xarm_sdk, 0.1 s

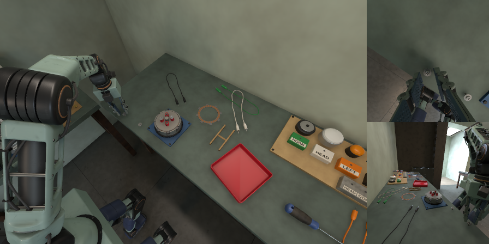R 438 346 47, 0 0 -100, 81 -59 0, 29. Base. Camera 316 -253 689, 35 41 -84, 66 -75 -9
arm.set_servo_cartesian([437.6, 345.8, 46.8, -179.7, 0.1, 53.7])
arm.set_gripper_position(176)
base.move(0.0, 0.0, 0.0)

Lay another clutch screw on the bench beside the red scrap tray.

arm.set_servo_cartesian([444.6, 329.4, 84.4, -179.8, 0.0, 46.0])
